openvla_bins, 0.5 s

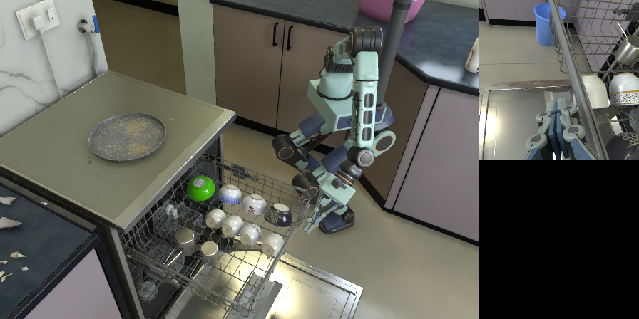R 223 217 1310, -58 81 7, -81 -58 8, 0. Camera 1539, 1 -74 -67

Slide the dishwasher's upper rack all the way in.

97 117 142 131 128 129 0
